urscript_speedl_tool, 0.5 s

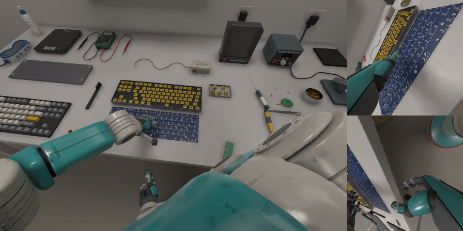R -71 449 96, -30 0 95, 0 100 0, 28, tips 10 12 82, 16 50 83, 4 49 83, -6 27 43, -14 26 39. L -90 442 219, -3 99 -12, -25 -12 -96, 20, tips 37 -68 49, 18 -95 64, 3 -101 68, -11 -95 64, -26 -79 58. Head -38 56. Camera 476, 0 83 56, 100 0 0

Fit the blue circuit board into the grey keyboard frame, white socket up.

speedl(in_tool([0.001, 0.044, -0.001, 0.00, 0.00, 0.00]), a=5) # right
rq_move(143) # right
set_thumb([0.000, 0.000, 0.000]) # right
set_index([0.000, 0.000, 0.000]) # right
set_middle([0.000, 0.000, 0.000]) # right
set_ring([0.000, 0.000, 0.000]) # right
set_little([0.000, 0.000, 0.000]) # right
speedl(in_tool([0.000, 0.004, 0.068, 0.00, 0.00, 0.00]), a=5) # left
rq_move(175) # left
set_thumb([0.000, 0.000, 0.000]) # left
set_index([0.000, 0.000, 0.000]) # left
set_middle([0.000, 0.000, 0.000]) # left
set_ring([0.000, 0.000, 0.000]) # left
set_little([0.000, 0.000, 0.000]) # left
set_head([0.00, 0.00])
